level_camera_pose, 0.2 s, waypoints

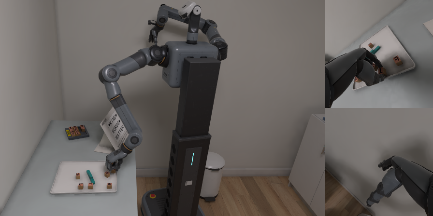R -30 408 1979, 0 100 0, -32 0 95, 96, tips 17 -13 122, 29 106 123, 6 107 125, -18 107 121. L -182 928 1174, 0 100 1, 95 0 31, 6, tips 16 -31 123, 25 -63 124, 6 -44 72, -13 -40 64. Base. Camera 959, 4 42 91, 100 -8 0
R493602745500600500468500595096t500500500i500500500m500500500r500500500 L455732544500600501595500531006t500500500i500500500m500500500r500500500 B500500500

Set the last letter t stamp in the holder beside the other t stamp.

R492602745 L454728544500600501595500531000t502492498i499508498m500500497r500500497
